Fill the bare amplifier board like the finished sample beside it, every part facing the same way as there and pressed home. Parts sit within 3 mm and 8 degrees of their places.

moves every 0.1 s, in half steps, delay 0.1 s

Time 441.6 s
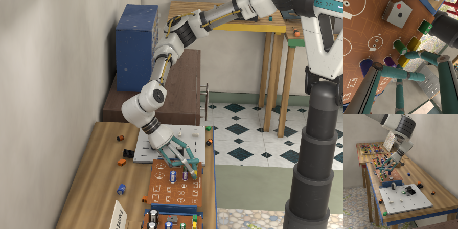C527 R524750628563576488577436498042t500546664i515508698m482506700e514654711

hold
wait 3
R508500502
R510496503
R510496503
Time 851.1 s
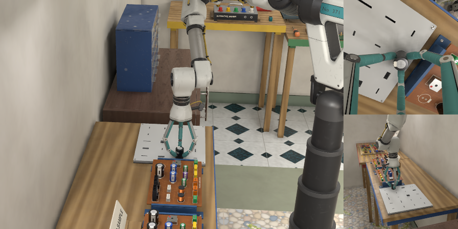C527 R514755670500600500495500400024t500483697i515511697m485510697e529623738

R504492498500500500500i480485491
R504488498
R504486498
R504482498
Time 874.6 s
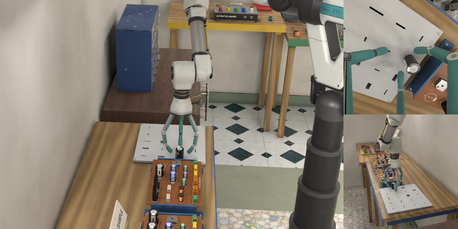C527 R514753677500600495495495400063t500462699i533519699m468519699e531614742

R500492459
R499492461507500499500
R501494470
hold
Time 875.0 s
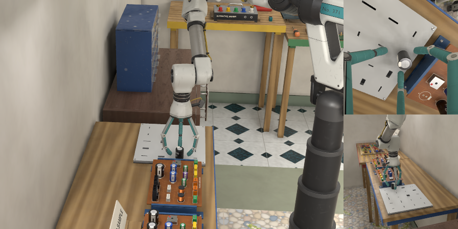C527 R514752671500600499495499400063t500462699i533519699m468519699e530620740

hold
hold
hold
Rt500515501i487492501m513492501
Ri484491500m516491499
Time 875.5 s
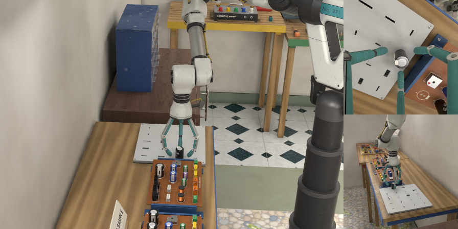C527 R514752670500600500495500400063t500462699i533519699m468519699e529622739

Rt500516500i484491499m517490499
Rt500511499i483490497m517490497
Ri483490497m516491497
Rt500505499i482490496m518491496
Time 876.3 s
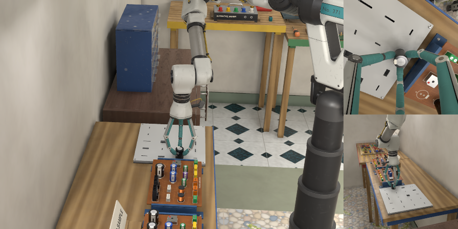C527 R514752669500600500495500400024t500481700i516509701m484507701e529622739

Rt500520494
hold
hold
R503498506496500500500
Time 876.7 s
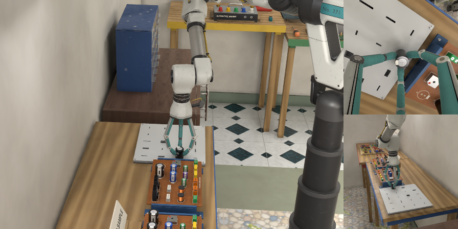C527 R514752670500600500495500400024t500484700i516511701m484510701e529621739

R505496516493498501500
R505496524490498501500
R506496526490500501500
hold
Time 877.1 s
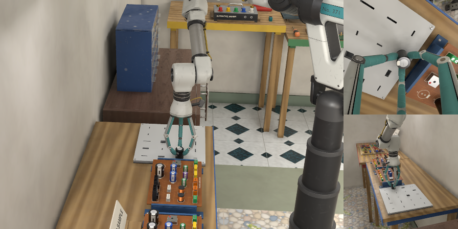C527 R514752671499600496496496400024t500488699i516514701m483513702e530618741

R505496516
hold
hold
hold
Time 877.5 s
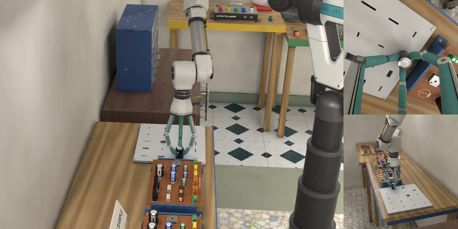C527 R514752672499600493495493400024t500491699i517515702m483515702e531615741

hold
hold
hold
R502494497507500499500
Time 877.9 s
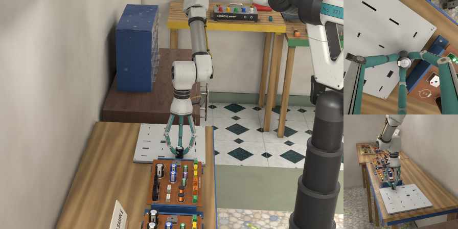C527 R514752673499600493495493400024t500490699i517515702m483515702e531615742

R503492486512500500500
R503488483512500500500
R503486483509500500500
R503486486
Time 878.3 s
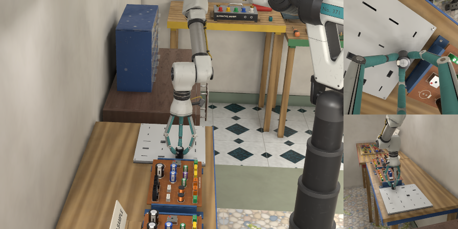C527 R514751672499600497495497400024t500488699i517513702m483513702e530618741

R501486489503500499500
R495488493500500496500
R487490495499500493500
R480490495499500490500
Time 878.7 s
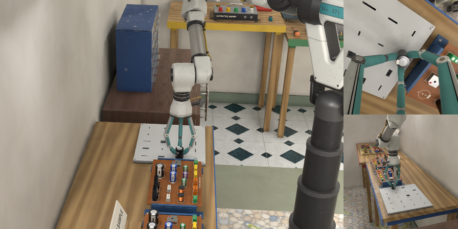C527 R514751671501600500495500400023t500487700i517511702m483511702e529620740

R475490495499500490500
R477488496
R484488496
R502488497500500509500
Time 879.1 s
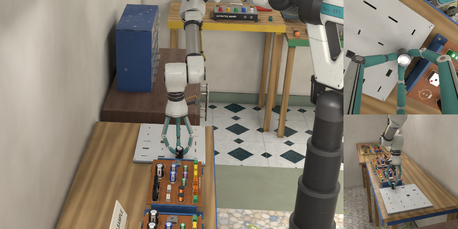C527 R513751671507600500495500400022t500488700i522511703m487509701e529621739

R521490496499500518500
R535490495501500523500
R545490493499498522500
R542490494498500515500
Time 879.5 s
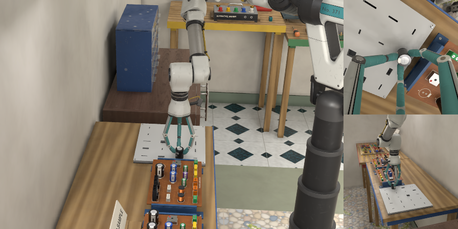C527 R513751671499600500495500400022t500489699i520512702m485507701e529620740

R531490494500500504500
R500492496499500490500
R472494496498500478500
R461494496498500476500t500489502i488493495
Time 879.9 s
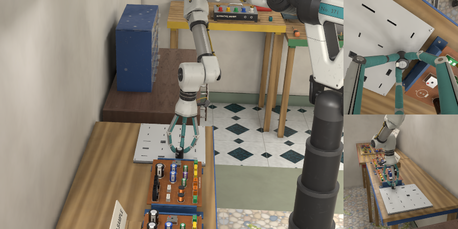C527 R516750671494600501495500400021t500491698i512508700m476508703e530620740

R462494494496500482500t500484502i485492494m524491493
R472494496t500481502i477493492m514494496
R487492499t500496500i474496492m507498498
R503492502501500507500t500507499i475497493m502500499
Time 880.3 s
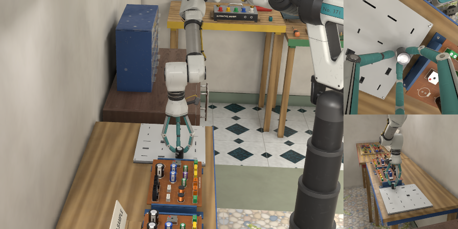C527 R512750670506600499495500400029t500475701i524505702m488504701e529620739

R521492500500500516500t500511499i474497493m503500499
R535494499502500522500
R542494499501500523500
R533494498500500516500
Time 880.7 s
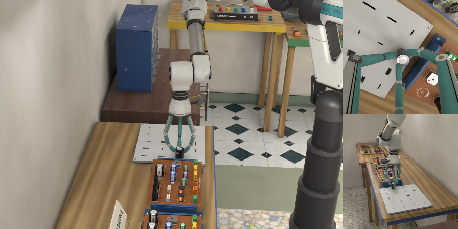C527 R514750670500600500495500400024t500483700i518506701m481505702e529619740

Rt500501500i486496495m514498497
R500496500498500495500i492497497m519498496
R483498502499500486500i495497498
R481500510496500486500i494497498m521497495
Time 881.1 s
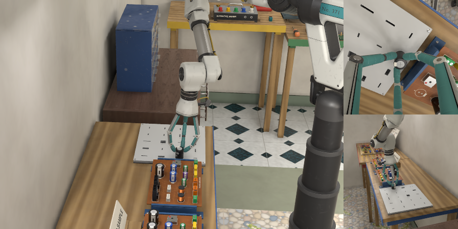C527 R516749670493600500495500400024t500484700i510506699m473505703e530619740

R488502516493500492500i488497496m516498496
R497502521490500497500i483496495m512498497
R501502523491500500500
R501502519
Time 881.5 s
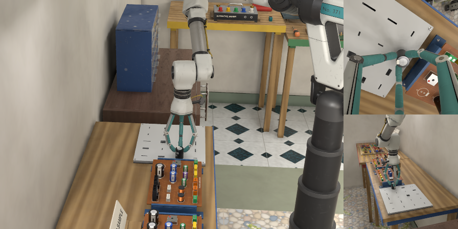C527 R515750671500600496495496400024t500484700i516508701m479507702e530616741

R501502514497500501500
hold
hold
hold
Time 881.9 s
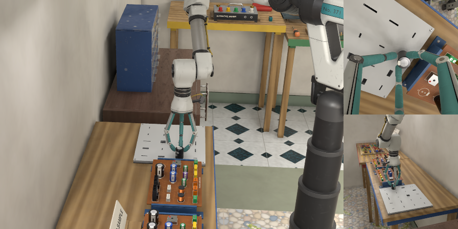C527 R515750673500600493496493400025t500484700i515510701m478506702e531613742

R499500506
hold
hold
Rt500485500i515509500m484509500
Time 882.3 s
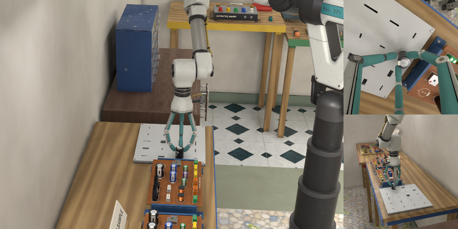C527 R515750673500600493496493400025t500484700i516510701m478506702e531613742

Ri514508500
Rt500485500i514508499m483509500
Rt500490500i512506499m493506499
Ri505502499m502503498
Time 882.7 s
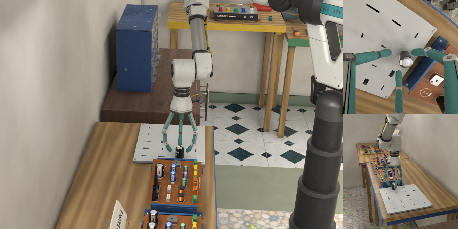C527 R514750674500600493495493400057t500469700i529518701m464515702e531613742

Rm505502498
Ri499498500
Ri499499500m502501499
Ri499499500
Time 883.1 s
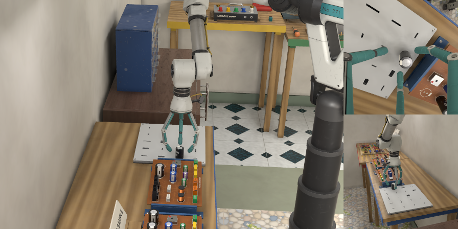C527 R514750674500600493495493400063t500462700i533519700m467519700e531613742

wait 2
R501508489507500499500
R502518480513500501500
R501524473513500501500
R502522476
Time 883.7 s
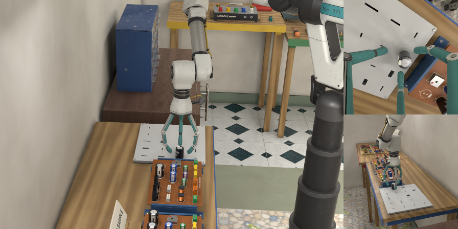C527 R514752673500600496496496400063t500462700i533519700m467519700e530617741

R503514483
hold
hold
hold
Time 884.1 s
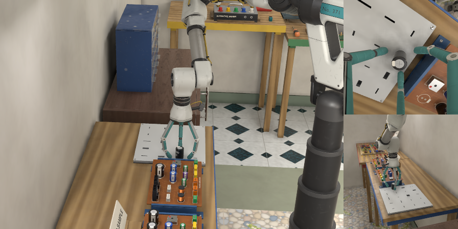C527 R514755670500600500495500400063t500462700i533519700m467519700e529624739

R503498499
hold
Rt500515500i485492501m514492501
Ri477487495m523487494
Rt500516500i478487494m523487494
Rt500510500i478487492m522487492
